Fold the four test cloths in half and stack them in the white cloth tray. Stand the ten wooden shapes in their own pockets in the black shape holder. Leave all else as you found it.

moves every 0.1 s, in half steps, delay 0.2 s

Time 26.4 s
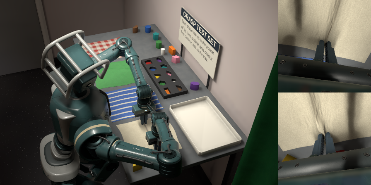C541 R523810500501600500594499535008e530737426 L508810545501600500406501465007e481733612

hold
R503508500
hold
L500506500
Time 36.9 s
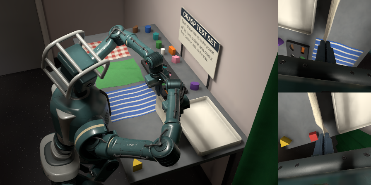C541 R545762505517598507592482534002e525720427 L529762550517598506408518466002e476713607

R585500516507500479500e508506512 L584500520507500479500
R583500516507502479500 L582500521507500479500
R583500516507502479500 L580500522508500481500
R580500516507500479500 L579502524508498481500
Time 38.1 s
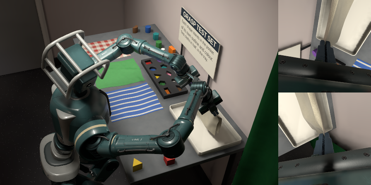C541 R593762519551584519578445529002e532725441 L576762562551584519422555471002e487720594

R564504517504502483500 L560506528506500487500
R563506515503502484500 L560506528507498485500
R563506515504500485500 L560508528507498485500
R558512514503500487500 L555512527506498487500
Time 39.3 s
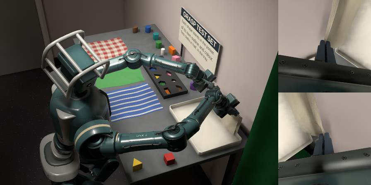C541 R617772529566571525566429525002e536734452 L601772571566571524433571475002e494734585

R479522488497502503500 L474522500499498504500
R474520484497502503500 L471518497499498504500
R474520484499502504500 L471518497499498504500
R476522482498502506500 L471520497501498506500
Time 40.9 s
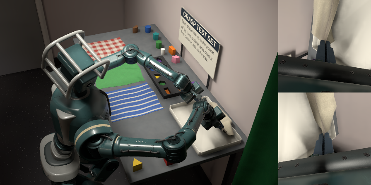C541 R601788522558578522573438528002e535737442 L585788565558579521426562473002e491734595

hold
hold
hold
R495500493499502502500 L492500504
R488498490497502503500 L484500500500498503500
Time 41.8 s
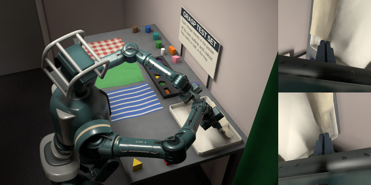C541 R597788520556580521575440528002e535736440 L581788564556580521425560472002e490731596

R470500486498502506500 L468500495499500507500
R470502486498502506500 L468502492499498507500
R470506486496500507500 L468506492499498507500
R470512486496500507500 L469512493498498506500
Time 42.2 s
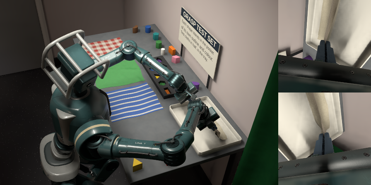C541 R590788518553583520578444528002e533735437 L574788561553583520422556472002e489730598

R472518487498500506500 L472518493498500506500
R476524488498502506500 L474524494499500507500
R480526489498502506500 L478526495499500507500
R482528490498500506500e500502497 L480530496498498506500e500504500
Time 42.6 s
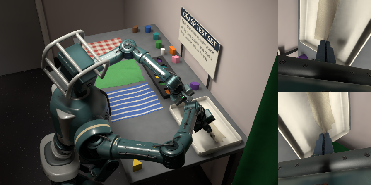C541 R585791516549585518580447529002e533736434 L569791560550585519420553471002e488730600

R484532492498500506500 L484530497498498506500
R486532491496502505500 L484530497498500506500
R488532493496502505500 L484532497
R489532494 L486532499499500504500
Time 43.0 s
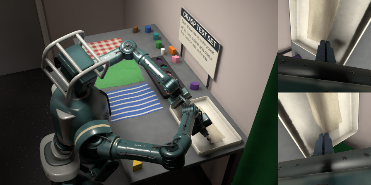C541 R581797515546587517582451530002e533737434 L565796558546587517418549470002e488731600

R489534494500500503500 L490534500
R492532494500500503500 L493534499500498503500
R495528496 L494528501500498503500
R498522496499500502500 L494522501
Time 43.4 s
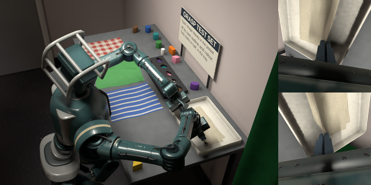C541 R579802514545588517583452530002e533739433 L564802558545588516417548470002e488734601

L496514502
R500506497
hold
hold
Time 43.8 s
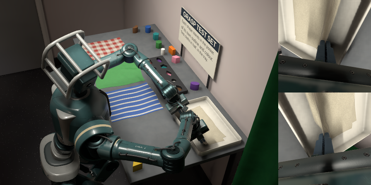C541 R579805514544588517583453530002e533740433 L563805557544588517417547469002e489736600

R500502497497502500510
R498500499497500500521
R499498502
R497496503
hold
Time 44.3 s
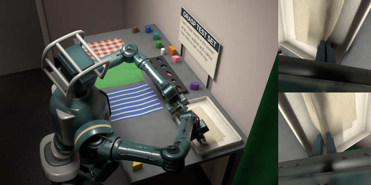C541 R579805514544588515583453531020e533740434 L563805558544588517417547469002e489736601

hold
hold
R498494499
R496486499
R494478498
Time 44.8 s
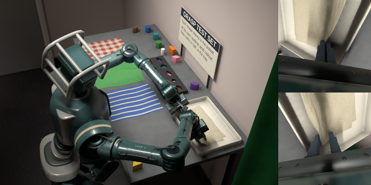C541 R579805514544588516583453531023e533740434 L563805558544588517417547469002e489736601

R491474498
R494472498502500501500
R501472498502500501497e495484493
R520476498e497482500
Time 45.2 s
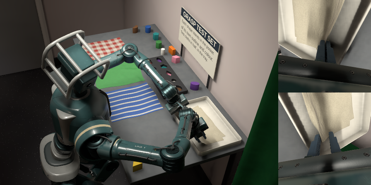C541 R577800513544588516583453531023e532738432 L563806558544588517417547469002e489736601

R536480501500500500494e502492510
R547488503e506502515
R550492505500500500495e508502522
R551494504
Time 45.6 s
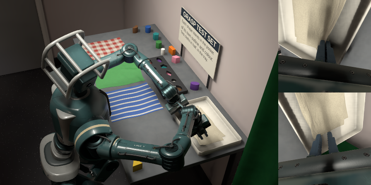C541 R582795513544589516583454531015e533736434 L563806558544588517417547469002e489736601

R551496504
R550500502501500498500
R546504504501500498497
R542510506
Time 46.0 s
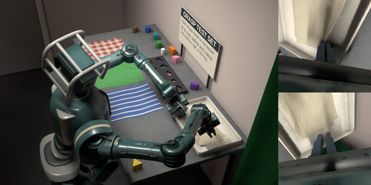C541 R593794514543589516583454530010e534737439 L563806558544588517417547469002e489736601

R536518506
R531520507
R527522504498500499495
R526522506
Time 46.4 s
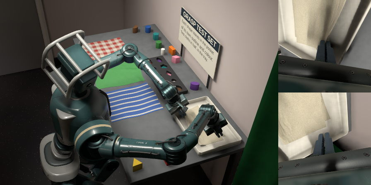C541 R601797516543589516583454530004e536740444 L563806558544588517417547469002e489736601

R526522506
R522516505
R516512503
R509506502
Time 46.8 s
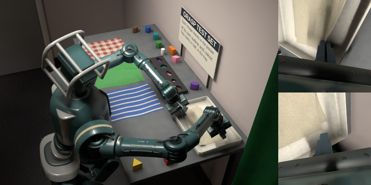C541 R606801517544589516583454531000e537743448 L563806558544588517417547469002e489736601

R504502501
hold
hold
R496504499
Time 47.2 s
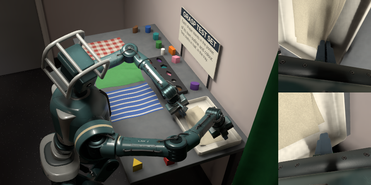C541 R608803518544588516583453531000e537744449 L563806558544588517417547469002e489736601

R492510501
R489514501e500496497
R486514504
R487512503501500498500
R490512502
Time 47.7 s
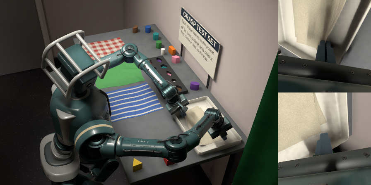C541 R606805518544588516583453531000e537744449 L563806558544588517417547469002e489736601

R494508501
hold
hold
hold
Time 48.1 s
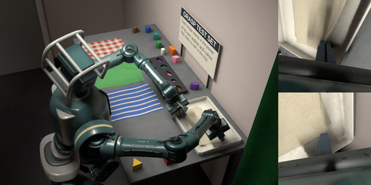C541 R604806518544588517583453530000e537744448 L563806558544588517417547469002e489736601

hold
R500502500
hold
R500504500
hold
R500504500
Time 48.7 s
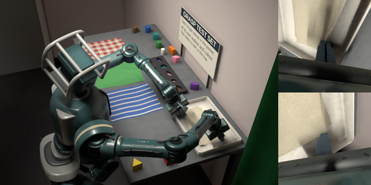C541 R604807518544588517583453530000e537744448 L563806558544588517417547469002e489736601

hold
R500504500
R502504501
R505504504
R506504508
R506504508
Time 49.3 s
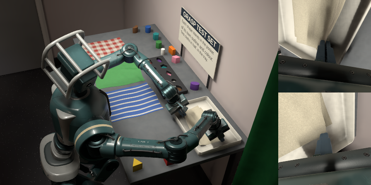C541 R605807518545588517583452530000e537745448 L563806558544588517417547469002e489736601

R508504506
R508504506
R509504508
R508504509
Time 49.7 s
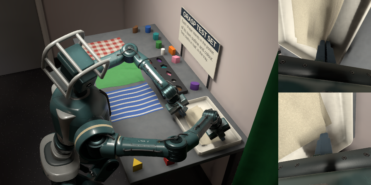C541 R606807520545588517583452531000e538745450 L563806558544588517417547469002e489736601

R506504508
R506504508
R508504506
R508504506
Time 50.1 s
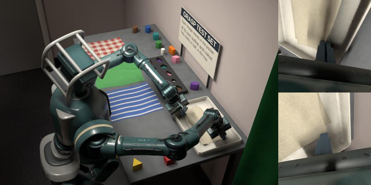C541 R607807521544588517583453530000e538746453 L563806558544588517417547469002e489736601

R506504505
hold
hold
hold
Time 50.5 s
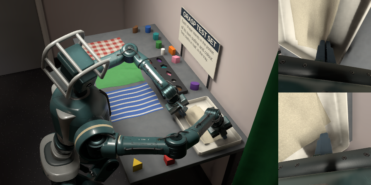C541 R609807523544588517583453530000e538746455 L563806558544588517417547469002e489736601

R500494500
R500486500499500502500
R499478502496496502500
R497476503489490501510
R499480504482482500508
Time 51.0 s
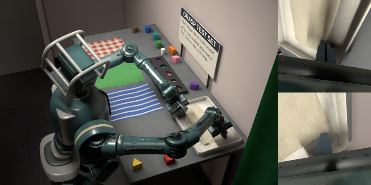C541 R609806523544588516583453531000e538745455 L563806558544588517417547469002e489736601

R502488507476478501508
R503494505473476501500
R502496507472474500505
R503496505472474500500
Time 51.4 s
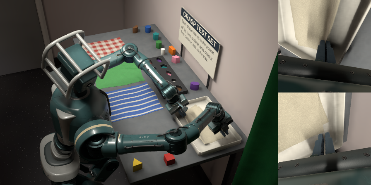C541 R609802524542590509578459548008e538744461 L563806558544588517417547469002e489736601

R503498505472474500504
R503500505472474500500
R503500505472474500504
R505498507472474500500
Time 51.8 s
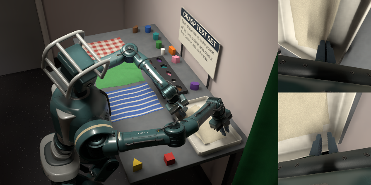C541 R609801525542591499568469566016e538743467 L563806558544588517417547469002e489736601

R505498507472474500504
R503500505472474500500
R503500505474474500500
R503500505477478499500
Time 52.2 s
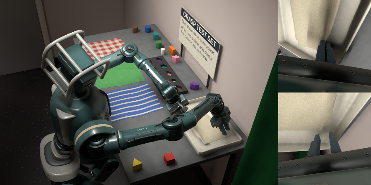C541 R610801526543589487552487584024e536745478 L563806558544588517417547469002e489736601

R505498504483484499500
R503498503490490500500
hold
hold
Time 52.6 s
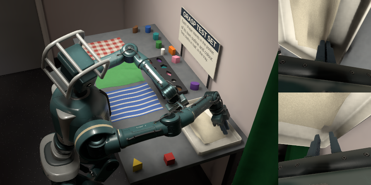C541 R611801527546587481540499592024e535745483 L563806558544588517417547469002e489736601

R499508502
R499514502
R500520503
R499520504
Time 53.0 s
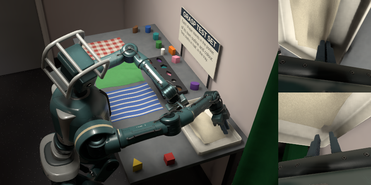C541 R611801527546587481539500592024e535746483 L563806558544588517417547469002e489736601

R499520504
R500516503
R499510502
R499504502
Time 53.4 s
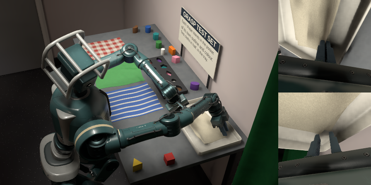C541 R611806528546587481539500592024e534749484 L563806558544588517417547469002e489736601

hold
hold
hold
R500502500
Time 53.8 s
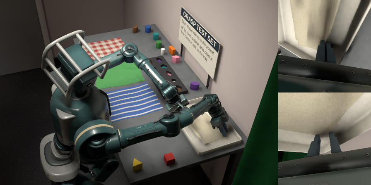C541 R611807528546587481539500592024e534749484 L563806558544588517417547469002e489736601

R500506500
R500506500
R500506500
R500508500
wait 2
R498506499
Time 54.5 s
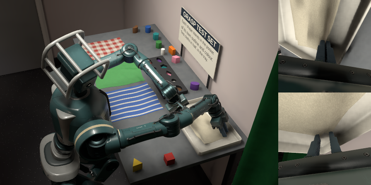C541 R611807528546586481539500592024e534749484 L563806558544588517417547469002e489736601

hold
R500506500500500500490
R500506500499500502490
R500506500499500502490
R500506500500500500493
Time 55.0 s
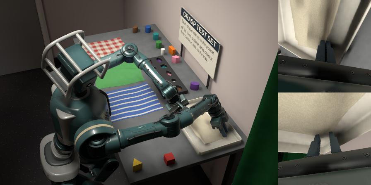C541 R611807528547586481539500592021e534749484 L563806558544588517417547469002e489736601

R498506499500500500494
hold
hold
hold
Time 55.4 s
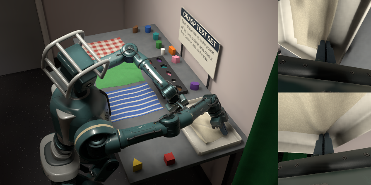C541 R611807528547586480539500592002e534749484 L563806558544588517417547469002e489736601

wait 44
R501506498502500501505 L500500500500500500510
R501504498500500503506 L502498501500500500514
R501502498 L502496501
R500500500499500502503 L502496501500502500509
R500498500 L500496500
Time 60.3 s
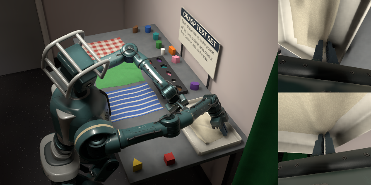C541 R611807528546587481539500592007e534749484 L563805558544588517417547469016e489736601

R500498500
L500498500
hold
hold
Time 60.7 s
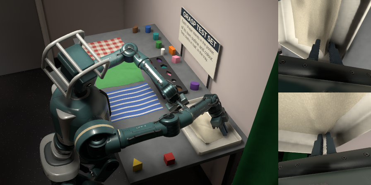C541 R611807528545587480539500592010e534749485 L563805558544588517417547470024e489735601

R498492499500500500503 L496492499
R497484500500500500506 L494484498497500500503
R496476502 L493478496
R493476502503500500504 L491476498500500500503
R492472501 L488472495
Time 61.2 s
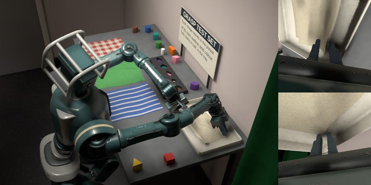C541 R610805528546587480539501592016e534747484 L562802557544588516417547469027e488734602

R488470498506504499504 L485470496499498502504
R481468498513512500500 L481470498497498503500
R474468491520520501505 L479472501498500506503
R469468487524524502500 L477474502498500506500
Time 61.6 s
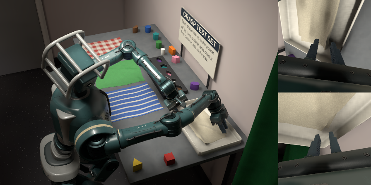C541 R608799528546587482541497591024e536743478 L559797557543589516417546469032e486731603

R466470488526526503504 L478478505498500506503
R466472488526526503500 L477478502498500506500
R466474488526526503504e500478443 L479478503499500507503
R467474486527528502500e499478445 L477478502499500507500
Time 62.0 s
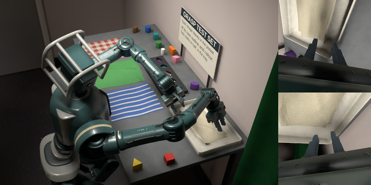C541 R602792525542590490556483581033e537738466 L555792557540591514415542468038e484728606

R467474486527528502505 L477480502498500506503
R466472488526526503500 L478478505496500507500e487484510
R466472488526526503504 L478478505496500507503
R469472487526526503500 L477478502498500506500
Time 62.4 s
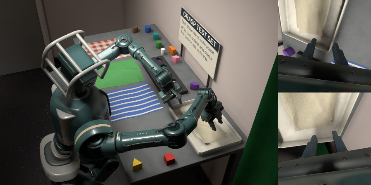C541 R595787522540592500570469564042e536734454 L550787558536593513413538468044e482725608

R470472489526526503503 L477480502498500506500
R472476490523524501500 L482482503498500506500
R476478491520520501500 L485486503498500506503
R484484492514514501500 L489488501499500504500
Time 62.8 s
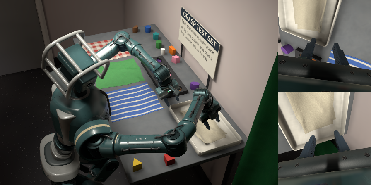C541 R588781520539591510581460543049e535733444 L545783558531594511412533467047e479723610

R489490494509510502500 L493492502
R494496498 L496496502
hold
hold
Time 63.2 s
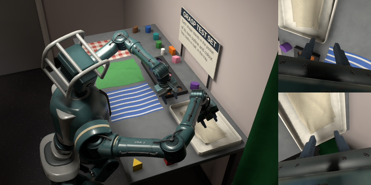C541 R585778518540590515585457532049e534733440 L543781559529595510411531467050e478722610

hold
R503504503 L509504502500500500497
R509506505501500498493 L516506506501500498500
R516510508 L528510510503500497495
R522512511501500498490 L538512513502500494488
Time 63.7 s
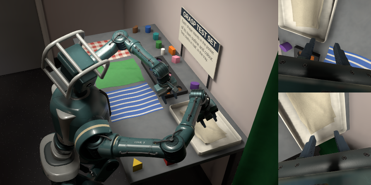C541 R585778518540590515585457532049e534733440 L544781559529595510411531467047e479723610

R528516513503500497500 L550518515502500494500
R530518514501500496492 L556520517504500493492e516512484
R533520517501500496500 L560520518503500490500e517512483
R533518517501500496493 L560518518503500490493
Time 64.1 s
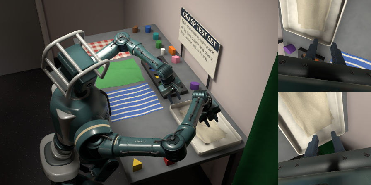C541 R590781521541590516584456531030e535735444 L553784562533594512412535467031e482726608

R534518515 L559518520502500491500
R534520515501500496492 L559520520504500493492
R533518517e504506527 L560520521503500490500
R531520515501500496496 L559520520503500490496
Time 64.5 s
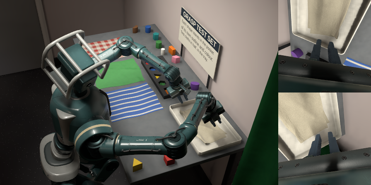C541 R597785524543589516583454531015e537738449 L565787566538591514414541468016e486730604

R534518515501500496500 L559518520503500490500
R533522514501500496495 L556520517504500493495
R530524514 L550522515502500494500
R524528512501500498500 L544526513502500494500
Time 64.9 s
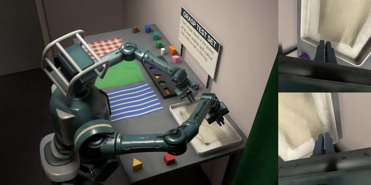C541 R604789528546587517582451530001e538740455 L577791570544588516417547469001e490735599

R521528509 L532528511
R518532507 L525526510
R516530506 L521524507
R515530504 L518524507
